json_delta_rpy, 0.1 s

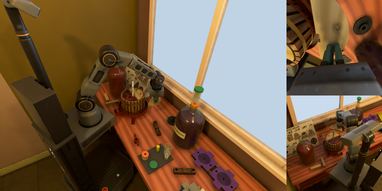R 427 -279 185, -1 0 -100, 57 -82 0, 9. Base. Camera -303 -705 874, 64 47 -61, 60 -80 2

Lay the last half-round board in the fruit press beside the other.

{"arm": {"position": {"x": -11.9, "y": 6.6, "z": 15.4}, "rotation": {"roll": 0.0, "pitch": 0.2, "yaw": -7.3}, "grip": 0.00}}
